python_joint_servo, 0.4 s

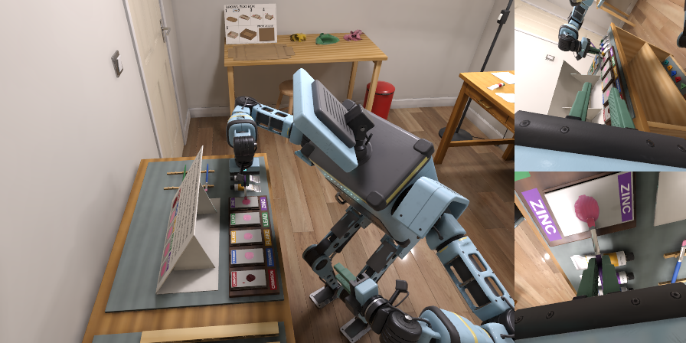R joints 137 72 -92 135 -81 105 2, 365 -335 79, -9 -16 -98, 87 -49 0, 8. L joints 70 72 -24 114 -29 71 -149, 416 231 192, -13 -97 -21, -12 22 -97, 28. Torso joints 258. Base. Camera 887 565 972, -42 -65 -63, -83 55 -1
right.servo_j([2.393, 1.259, -1.600, 2.351, -1.418, 1.826, 0.038])
right.gripper.move(0.008)
left.servo_j([1.225, 1.250, -0.418, 1.994, -0.502, 1.240, -2.604])
left.gripper.move(0.028)
torso.move(0.258)
base.move(0.000, 0.000, 0.000)

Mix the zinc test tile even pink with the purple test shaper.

right.servo_j([2.411, 1.177, -1.630, 2.330, -1.405, 1.801, 0.096])
right.gripper.move(0.007)
left.servo_j([1.225, 1.250, -0.418, 1.996, -0.502, 1.239, -2.603])
